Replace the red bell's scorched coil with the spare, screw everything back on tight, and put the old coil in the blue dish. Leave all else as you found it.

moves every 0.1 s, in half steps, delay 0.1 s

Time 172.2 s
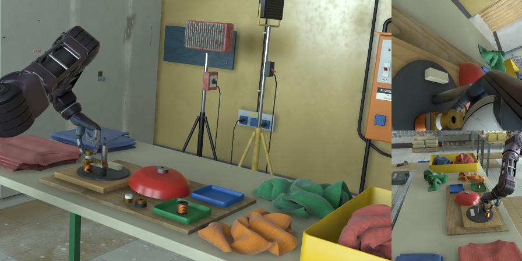C512 R427604635507597475597499525012t513522605i513556606m506537562r491534555l482533550e426525589

R496500498500466500500t501512496i502486495m500500497r500500497l500500498e538506489
R496500498500430500500t501515495i503483494e560498473
R495498497500396500500
R494498494500380500500i502485495m500500497r500500498l501500498e588492445
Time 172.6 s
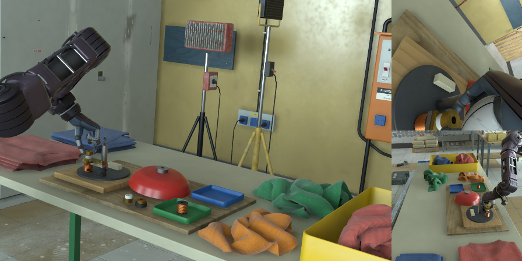C512 R427605636515596479582500557011t513523604i513554605m506537559r492534553l482533548e433525587

R494500494499380502500r500500498e612526435
R497498494499380502500t500514496m500500497r500500498l501500498e612536426
R499498493500378500500
R499498493500378500500m500500498r500500498l500500498e563502429
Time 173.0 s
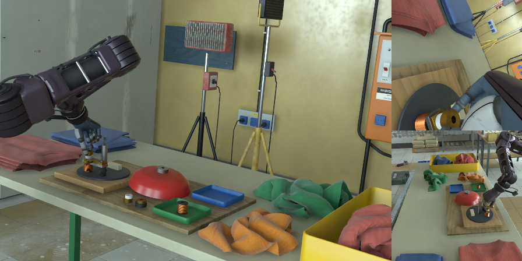C512 R426604635526597497509501600010t514523604i513555605m506537556r492534551l483533546e453527574

R499500493500390500500e529480450
R500498496502426501500t500513497m500500498r500500498l500500498
R499498497502456501500
R499500497499472502500
